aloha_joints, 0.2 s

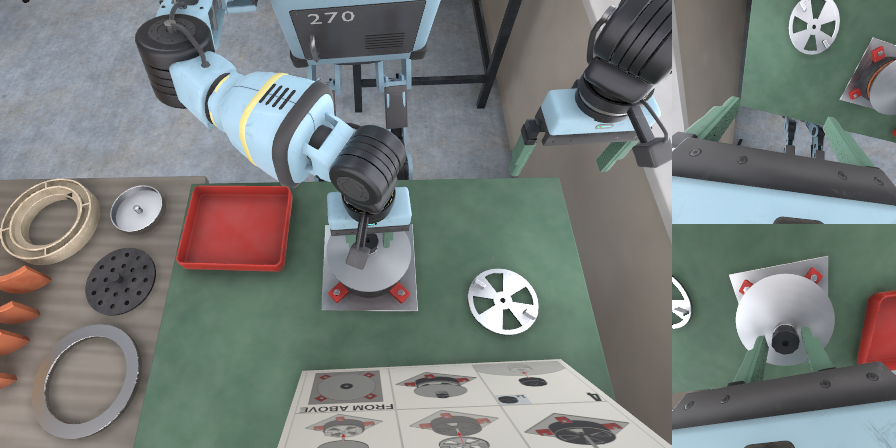R joints 125 4 -98 64 -79 87 -122, 577 2 965, 0 0 -100, 3 -100 0, 44. L joints 140 47 -98 94 -74 98 -133, 522 271 1076, 0 0 -100, 0 -100 0, 110. Torso joints 407. Base. Camera 850 -6 1569, -45 -7 -89, 1 100 -8
[2.439, 0.813, -1.707, 1.636, -1.285, 1.711, -2.317, 1.00, 2.183, 0.074, -1.709, 1.123, -1.387, 1.517, -2.134, 0.40, 0.407, 0.000, 0.000, 0.000]

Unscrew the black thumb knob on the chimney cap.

[2.438, 0.814, -1.707, 1.637, -1.285, 1.710, -2.317, 1.00, 2.196, 0.069, -1.738, 1.122, -1.363, 1.501, -1.659, 0.40, 0.407, 0.000, 0.000, 0.000]
